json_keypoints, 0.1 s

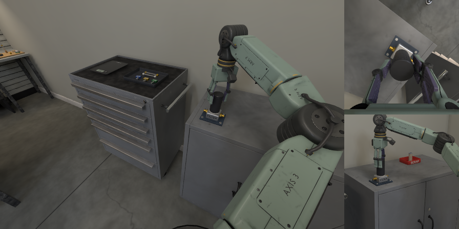R 807 1 115, -1 0 -100, -40 92 0, 55. Camera 237 27 459, 73 24 -64, 31 -95 0
{"arm": {"points": [807.2, 0.9, 234.6, 821.6, -33.0, 114.5, 791.5, 35.4, 114.8]}}

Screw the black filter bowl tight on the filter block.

{"arm": {"points": [806.7, 0.8, 234.6, 817.3, -26.1, 114.5, 795.8, 28.6, 114.8]}}
